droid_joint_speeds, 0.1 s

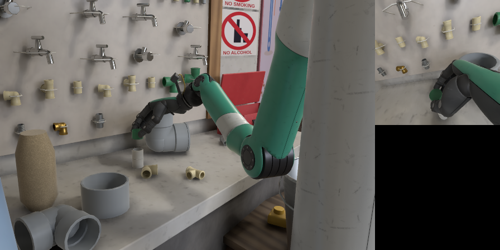R joints -26 12 102 40 -75 13, 521 427 127, -38 60 -71, 85 53 -1, 28, tips 21 32 153, 30 81 155, 6 80 154. Camera -595 178 428, 97 8 -24, 8 -100 1

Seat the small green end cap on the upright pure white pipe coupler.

[-0.01, -0.05, -0.20, 0.05, 0.20, -0.17, 0.89, 0.000, 0.000, 0.000, 0.000, 0.000, 0.000, 0.000, 0.000, 0.000]
